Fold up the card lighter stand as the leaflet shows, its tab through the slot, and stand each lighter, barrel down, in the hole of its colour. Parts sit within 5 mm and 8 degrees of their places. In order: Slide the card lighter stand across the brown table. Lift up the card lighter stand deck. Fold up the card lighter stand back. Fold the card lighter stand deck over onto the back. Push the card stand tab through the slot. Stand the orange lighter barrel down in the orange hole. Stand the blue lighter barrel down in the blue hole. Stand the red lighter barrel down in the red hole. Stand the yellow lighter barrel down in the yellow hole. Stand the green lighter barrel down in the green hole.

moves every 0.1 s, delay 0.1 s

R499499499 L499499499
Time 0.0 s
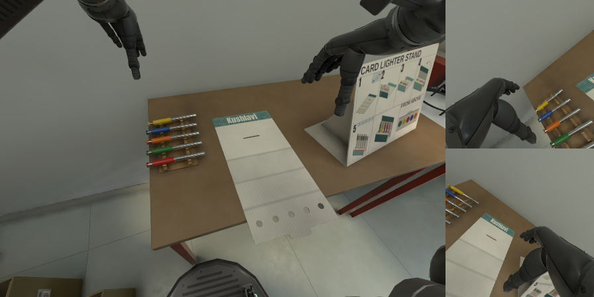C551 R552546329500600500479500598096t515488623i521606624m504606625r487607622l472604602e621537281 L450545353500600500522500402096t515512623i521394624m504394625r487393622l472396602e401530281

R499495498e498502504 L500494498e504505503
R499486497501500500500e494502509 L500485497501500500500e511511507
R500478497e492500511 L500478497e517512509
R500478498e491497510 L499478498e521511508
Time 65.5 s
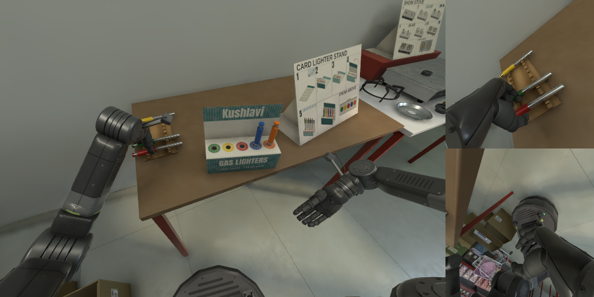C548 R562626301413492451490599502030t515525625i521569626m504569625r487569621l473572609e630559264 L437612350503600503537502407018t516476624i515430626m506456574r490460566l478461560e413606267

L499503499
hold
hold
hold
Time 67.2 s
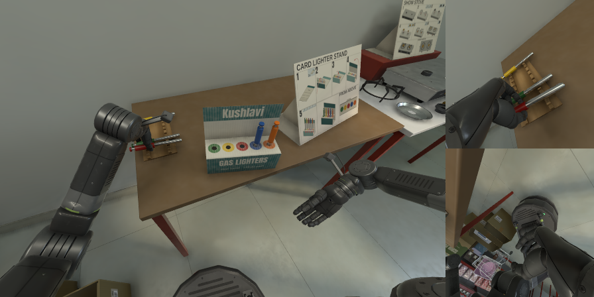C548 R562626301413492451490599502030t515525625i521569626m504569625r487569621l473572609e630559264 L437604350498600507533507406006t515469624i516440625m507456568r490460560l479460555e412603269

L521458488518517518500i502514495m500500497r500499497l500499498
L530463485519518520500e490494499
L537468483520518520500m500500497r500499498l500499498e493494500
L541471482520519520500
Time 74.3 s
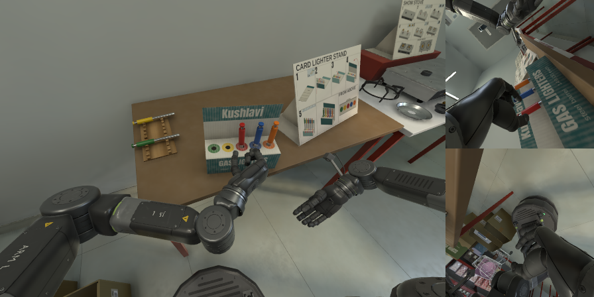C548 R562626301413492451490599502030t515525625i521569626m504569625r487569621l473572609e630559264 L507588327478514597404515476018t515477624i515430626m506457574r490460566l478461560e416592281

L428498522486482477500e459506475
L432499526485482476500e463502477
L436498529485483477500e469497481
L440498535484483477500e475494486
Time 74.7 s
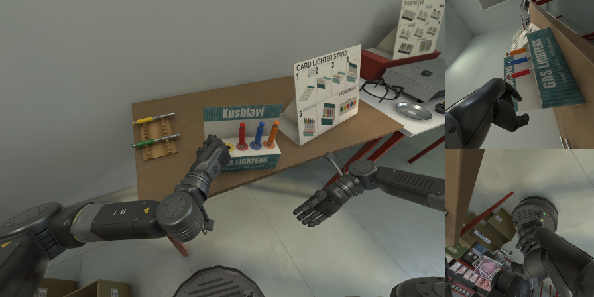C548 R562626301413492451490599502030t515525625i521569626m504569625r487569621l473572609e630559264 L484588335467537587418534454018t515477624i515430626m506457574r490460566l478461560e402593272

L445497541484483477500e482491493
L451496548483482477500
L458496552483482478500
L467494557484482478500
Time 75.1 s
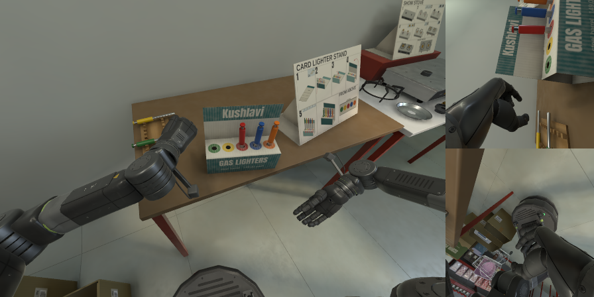C548 R562626301413492451490599502030t515525625i521569626m504569625r487569621l473572609e630559264 L462589353465568564447542426018t515477624i515430626m506457574r490460566l478461560e398589271

L473494561484482478500
L476496562485482478500e528482529
L473497561485480478500e530477529
L466500556486479479500e528476526
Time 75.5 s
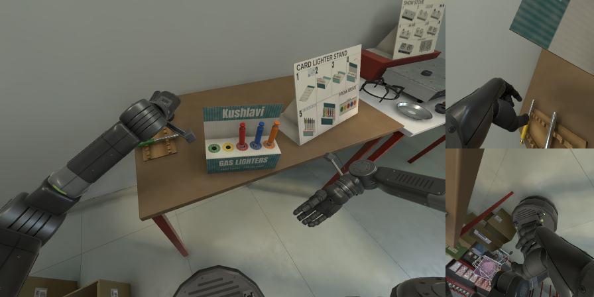C548 R562626301413492451490599502030t515525625i521569626m504569625r487569621l473572609e630559264 L451588376476589539479535409018t515477624i515430626m506457574r490460566l478461560e407583281

L459504548486479480500e525477522
L450511537487477481500e518479517
L446516526488477482500
L449521517490477484500
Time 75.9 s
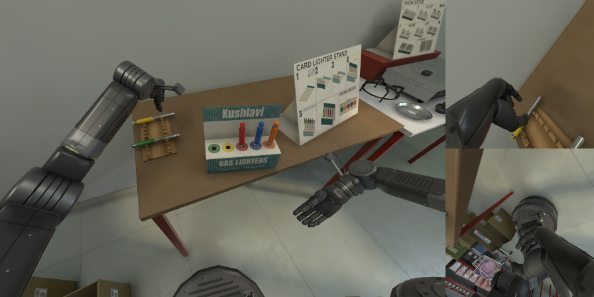C548 R562626300413492451490599501030t515525625i521569626m504569625r487569621l473572609e630559264 L437592389490598519511520403018t515477624i515430626m506457574r490460566l478461560e414575288

L457525512492479486500
L473525507494483490500
L485521503496488494500
L494512501
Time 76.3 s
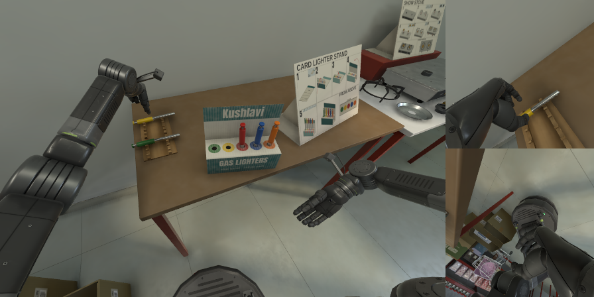C548 R562626300413492451490599502030t515525625i521569626m504569625r487569621l473572609e630559263 L423602393506600507539504408018t515477624i515430626m506457574r490460566l478461560e418571290

L497505499
L498500499500499500500
hold
hold
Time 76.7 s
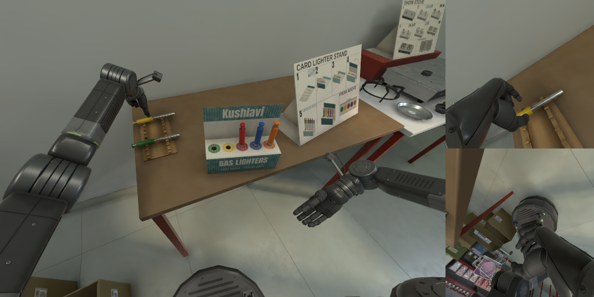C548 R562626300413492451490599502030t515525625i521569626m504569625r487569621l473572609e630559264 L423604393506600507541503409018t515477624i515430626m506457574r490460566l478461560e419571291

hold
L499509499
L499519499501500501500
L498526499
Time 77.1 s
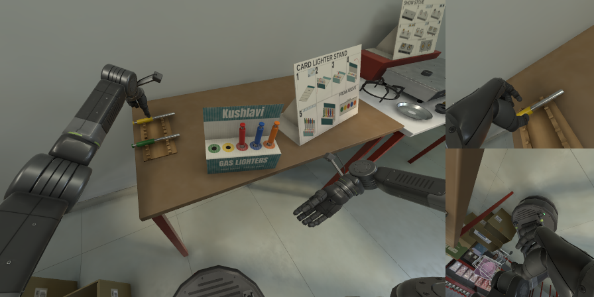C548 R562626301413492451490599502030t515525625i521569626m504569625r487569621l473572609e630559264 L422608394506600507541504409018t515477624i515430626m506457574r490460566l478461560e419573290

L498522500
L498514500
hold
hold
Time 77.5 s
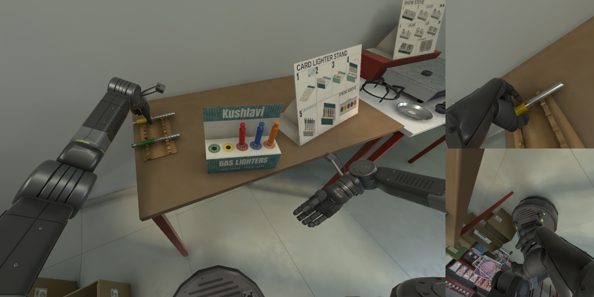C548 R562626301413492451490599502030t515525625i521569626m504569625r487569621l473572609e630559264 L422613394505600507541504409018t515477624i515430626m506457574r490460566l478461560e420575290

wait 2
Lt500497500i500504500
Lt500491500i501509500
Lt500493500
Lt500494499i501506499m500500499r500500499l501500499
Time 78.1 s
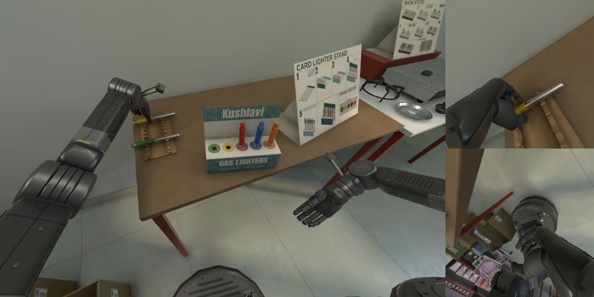C548 R562626301413492451490599502030t515525625i521569626m504569625r487569621l473572609e630559264 L422613394505600507541504409008t515470625i516437626m506457574r490460566l478461560e420575290

Lt500501500i500503500m500499500r500500501l501500500
Lt500498499i500503499
Lt500493498i500508498m500500499r500500499l500500499
Lt501487496i502513496m500500497r500500497l500500497
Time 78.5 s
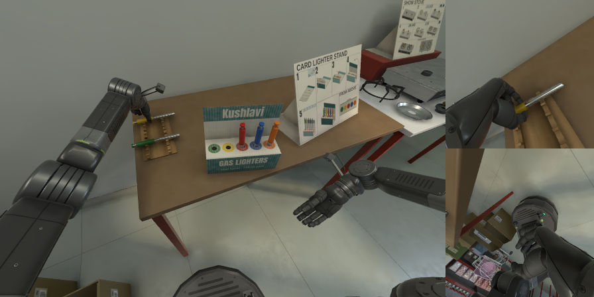C548 R562626300413492451490599502030t515525625i521569626m504569625r487569621l473572609e630559264 L422613394505600507541504409006t515469624i516440625m506456573r490460565l479461559e420575290

L499497498t501486496i502513495
L499487498t501486496m500500497r500500497l501500497
L501474498501501501500m500500497r500500497
L508458494505506505500i502512496m500500497r500500497l500500498
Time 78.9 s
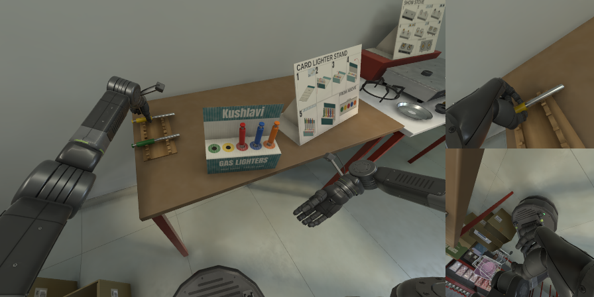C548 R562626300413492451490599502030t515525625i521569626m504569625r487569621l473572609e630559263 L422609394505600508541505409006t515469624i516441625m506456570r490460562l479461556e419574290

L517450486510512510500m500500497r500500497l500500498
L527448476515517514500e470514483
L534450469517520516500m500500497r500499497l500499498
L539458460518521518500
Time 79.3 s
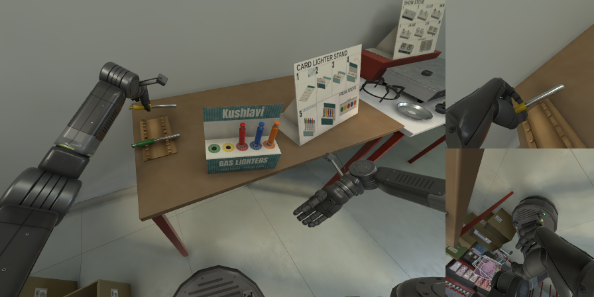C548 R562626300413492451490599502030t515525625i521569626m504569625r487569621l473572609e630559264 L431590387492597525520526406006t515469624i516440625m506456567r491460559l479460553e409578284

L541466452519520518500m500500497l500499498
L539477444520520519500m500500497r499499498
L536485439520520519500
L533493436520519520500e472518466
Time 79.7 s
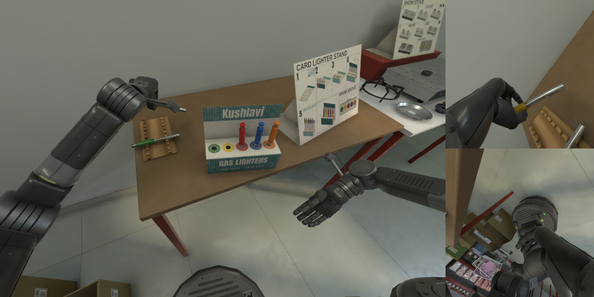C548 R562626301413492451490599502030t515525625i521569626m504569625r487569621l473572609e630559264 L445580369479583552487551415006t515469624i516440625m506456563r490459556l479459552e399586274

L532498435520518520500m500499500r500498499l500499499e474516466
L537498438520518520500
L542496446520518520500
L550490458520518521500
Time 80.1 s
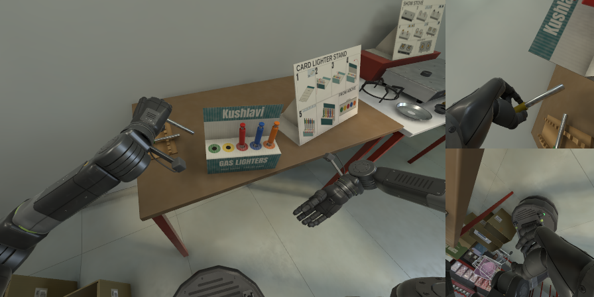C548 R562626301413492451490599502030t515525625i521569626m504569625r487569621l473572609e630559264 L459578347475559577454563437006t515469624i516440625m507455563r490457556l478458551e392592264

L555487469520517522500e512504509
L559483482520516522500e519498521
L559482492520516522500e522493526
L555487498518515521500e522492524
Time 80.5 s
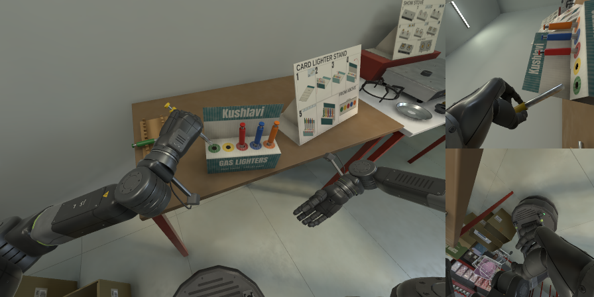C548 R562626301413492451490599502030t515525625i521569626m504569625r487569621l473572609e630559264 L484570340482525595422556471006t515469624i516440625m507455563r490457556l478458551e398592269

L549495499516513519500e519492520
L535505499512510515500
L521511499509507511500
L508510499505504506500
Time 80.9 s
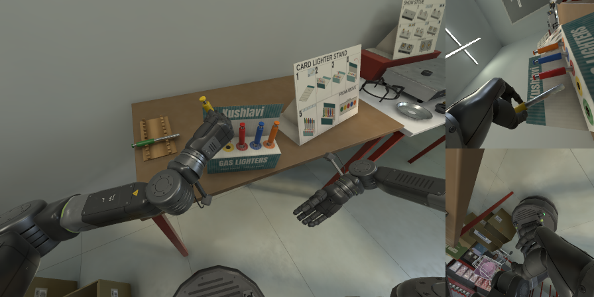C548 R562626301413492451490599502030t515525625i521569626m504569625r487569621l473572609e630559264 L496570340490509599411543487006t515469624i516440625m507455563r490457556l478458551e403591274

hold
hold
hold
L498502501499501498500
L497506502499501496500
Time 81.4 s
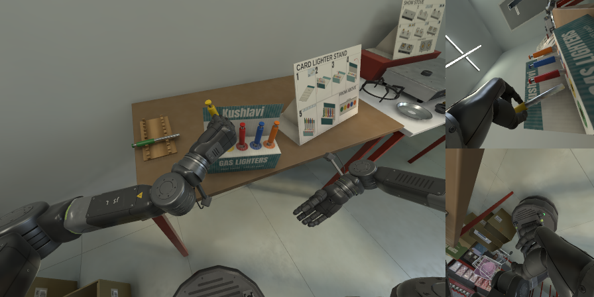C548 R562626301413492451490599502030t515525625i521569626m504569625r487569621l473572609e630559264 L497572340491507599410542489006t515469624i516440625m507455563r490457556l478458551e403592274

L493509501499501496500
L492508499
L491507498500500499500
L493508498
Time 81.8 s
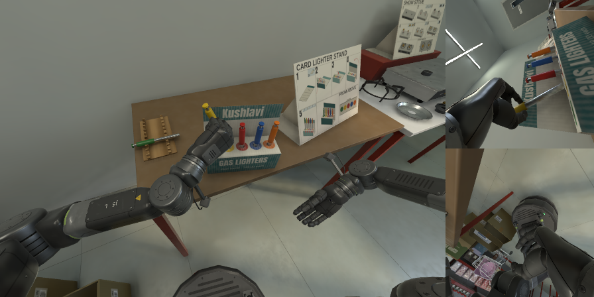C548 R562626301413492451490599502030t515525625i521569626m504569625r487569621l473572609e630559264 L495575340493509599412546490006t515469624i516440625m507455563r490457556l478458551e401594270

L498509499
L503509500
hold
hold
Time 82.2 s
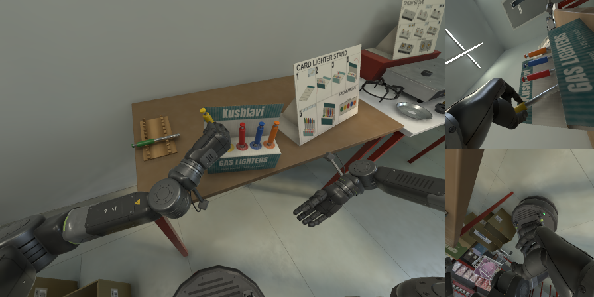C548 R562626301413492451490599502030t515525625i521569626m504569625r487569621l473572609e630559264 L495579340493509599412546490006t515469624i516440625m507455563r490457556l478458551e402597269

L499499499
hold
hold
L505502500500500504500
L510505501499500508500
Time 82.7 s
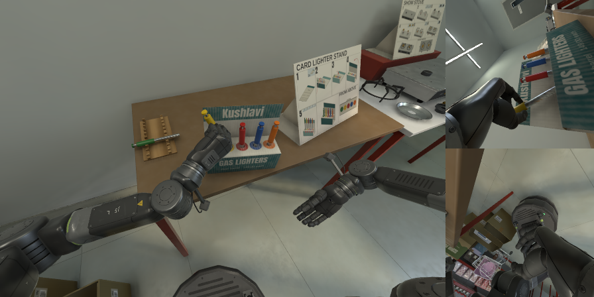C548 R562626301413492451490599502030t515525625i521569626m504569625r487569621l473572609e630559264 L496580340492508599410543490006t515469624i516440625m507455563r490457556l478458551e402597269

L515508501498500513500
L516511501498500517500e510480521
L515513501498500519500
L514514501498500520500
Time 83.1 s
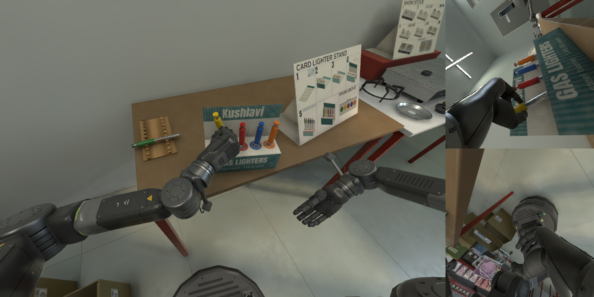C548 R562626301413492451490599502030t515525625i521569626m504569625r487569621l473572609e630559264 L501584341491509599404526489006t515469624i516440625m507455563r490457556l478458551e405591276

L511516500497500517500
L508517500498500514500
L504518500499500509500
L502517499499500505500
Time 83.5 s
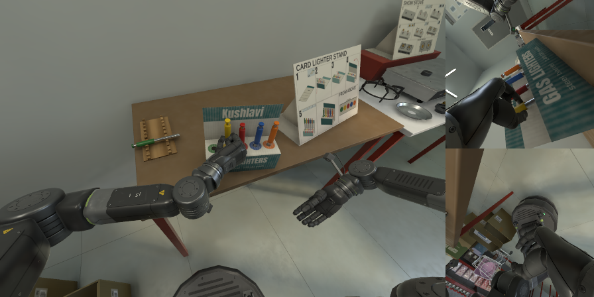C548 R562626301413492451490599502030t515525625i521569626m504569625r487569621l473572609e630559264 L505591342489509599401506488006t515469624i516440625m507455563r490457556l478458551e409587280

L500512499499500502500
hold
hold
Lt503486496
hold
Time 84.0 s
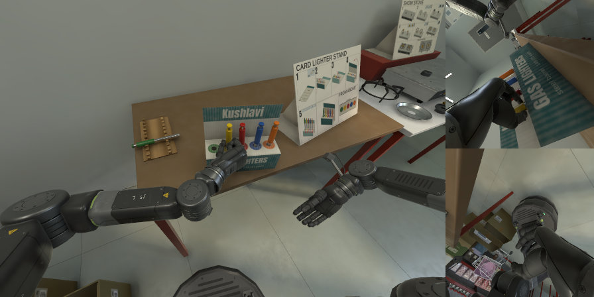C548 R562626301413492451490599502030t515525625i521569626m504569625r487569621l473572609e630559264 L505594342488510599401504488007t515469624i516439625m507455563r490457556l478458551e409589280

Lt502493498i501507498
Lt500501500i500501500
Li500499500
Lt500501500i500499500
Lt500502500i500498500
Lt500503500i500498500
Lt501506500i500493500m500502503r500502504l500501503
Lt501504500m500501503
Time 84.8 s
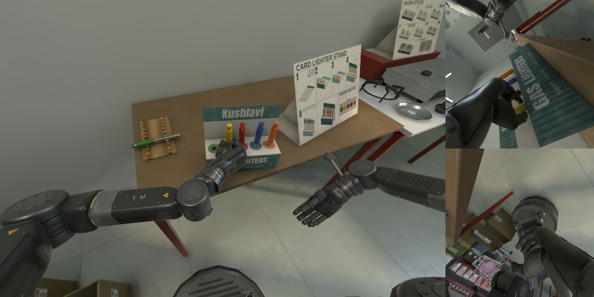C548 R562626301413492451490599502030t515525625i521569626m504569625r487569621l473572609e630559264 L505594341488510599401504488012t514472624i515436625m507455563r490457556l478458551e409589280

Lm500501507r500502507l501502506
Lm500501507l500501503
L499498495m500500506r500500504
L500498489r500500502l500500502e500499501
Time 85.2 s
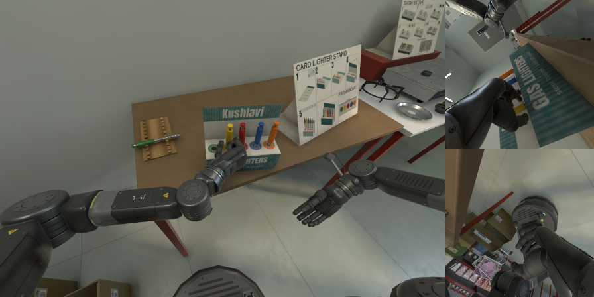C548 R562626301413492451490599502030t515525625i521569626m504569625r487569621l473572609e630559264 L505594341488510599401504488017t515476624i515430625m507457572r490459563l478460556e409589280

L501497480m500500502r500500502
L502495473m500500502r500500502
L500489466499499498500l501500502
L495481462498497495500
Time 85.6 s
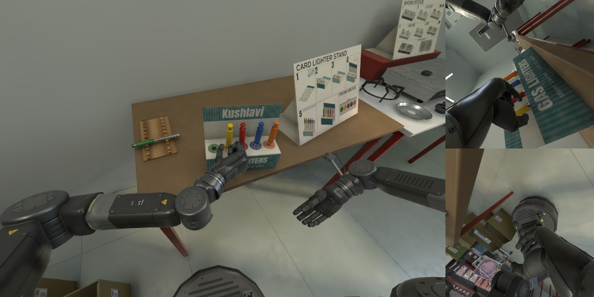C548 R562626301413492451490599502030t515525625i521569626m504569625r487569621l473572609e630559264 L506593334489510599401504488017t515476624i516430625m507457574r490459565l478460558e409590279

L480481474494493490500e495506494
L461491498489487484500e483506486
L447500520486482479500e475506480
L444503529484480476500e477506479
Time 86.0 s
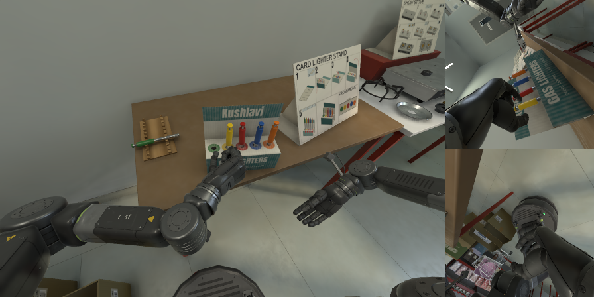C548 R562626301413492451490599502030t515525625i521569626m504569625r487569621l473572609e630559264 L493589329478525594406520472017t515476624i515430625m507457574r490459566l479460559e404592274

L447503531484480477500e483504485
L451500531484479477500e489501491
L453498531485478478500
L455496531485477479500
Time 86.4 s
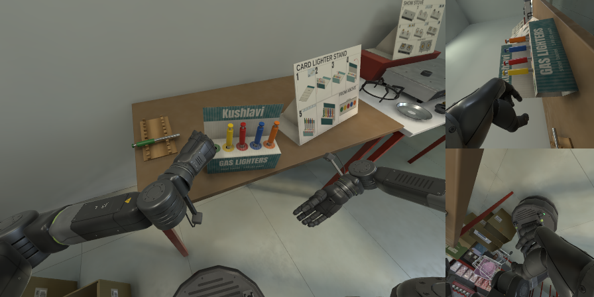C548 R562626301413492451490599502030t515525625i521569626m504569625r487569621l473572609e630559264 L476590339467550580424536447017t515476624i516430625m507457574r490459566l479460559e399593269

L457496529485478480500
L458495529485478479500
L459496528485477479500
L460497526485477479500
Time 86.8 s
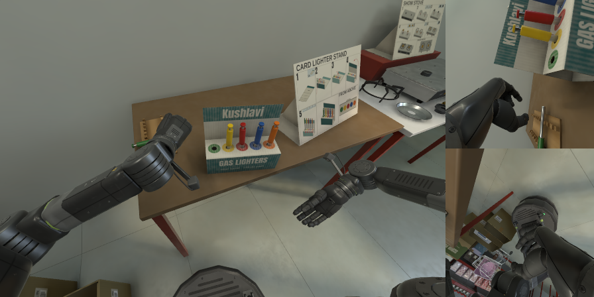C548 R562626301413492451490599502030t515525625i521569626m504569625r487569621l473572609e630559264 L458590351464576554459539418017t515476624i516430625m507457574r490459566l479460559e400592271

L461499524486477480500e507492511
L461501522486477480500
L461505520486476480500
L462512516486476480500
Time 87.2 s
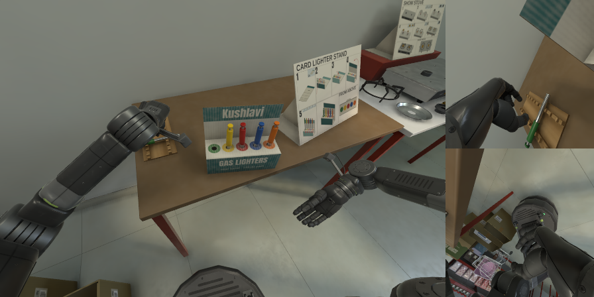C548 R562626301413492451490599502030t515525625i521569626m504569625r487569621l473572609e630559264 L445591358473591531491530405017t515476624i516430625m507457574r490459566l479460559e402590274

L467518511488476481500
L475523506489478482500
L484523503491481485500
L492518501493487489500
